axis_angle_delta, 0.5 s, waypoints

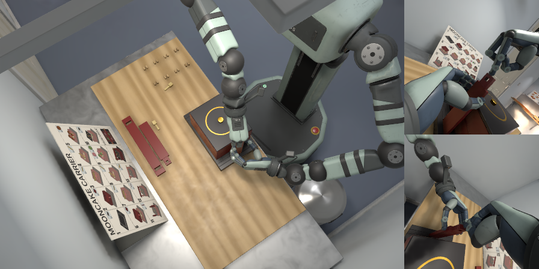R 483 94 215, 1 1 -100, 58 81 1, 0, tips 18 37 68, 15 37 104, 5 36 63, -8 33 56. L 481 97 160, -19 -98 2, -98 19 -4, 31, tips 12 -16 105, 18 -60 106, 2 -60 105, -10 -60 102. Base. Camera 806 310 1351, -21 -26 -94, -72 69 -3

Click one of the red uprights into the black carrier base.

right position: -0.1 -0.3 -1.6; rotation: -0.77 0.63 0.07 0.8; thumb: 0.0 0.1 0.0; index: -0.1 0.4 0.1; middle: 0.0 0.0 0.0; ring: 0.0 0.0 0.1
left position: 0.1 0.0 0.0; rotation: 0.34 -0.71 -0.62 0.1; gripper: 1.6; thumb: -0.1 -1.6 -0.3; index: 0.0 0.9 -0.2; middle: 0.0 0.5 -0.1; ring: 0.0 0.2 0.0
base: 0.0 0.0 0.0
